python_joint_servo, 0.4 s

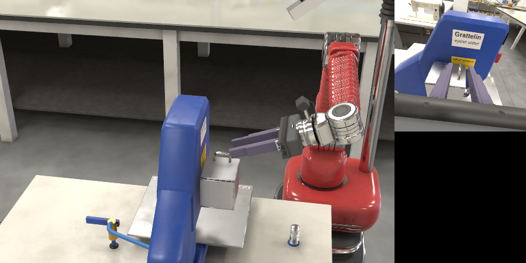R joints -1 17 81 -70 88 98, 580 -250 334, 0 -94 -35, -100 1 -1, 35. Camera 1869 -112 1135, -85 -16 -50, -18 98 0
arm.servo_j([-0.010, 0.303, 1.410, -1.216, 1.533, 1.717])
arm.gripper.move(0.035)

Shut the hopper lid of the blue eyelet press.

arm.servo_j([-0.034, 0.312, 1.154, -0.999, 1.655, 1.503])
arm.gripper.move(0.050)
